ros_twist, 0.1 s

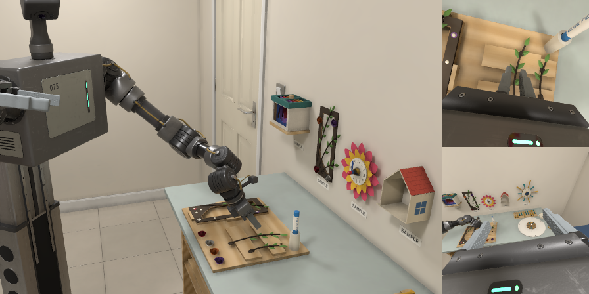R 421 -405 604, 84 51 -19, 54 -83 15, 110. L 657 217 71, 46 33 -83, 58 -81 0, 17. Base. Camera 951 -979 770, -31 89 -33, 94 33 0

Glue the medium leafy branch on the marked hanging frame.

right_twist: {linear: {x: 0.000, y: 0.000, z: 0.000}, angular: {x: 0.00, y: 0.00, z: 0.00}}
right_gripper: {position: 0.110}
left_twist: {linear: {x: 0.005, y: -0.006, z: -0.024}, angular: {x: 0.00, y: 0.00, z: 0.00}}
left_gripper: {position: 0.017}
cmd_vel: {linear: {x: 0.000, y: 0.000}, angular: {z: 0.00}}
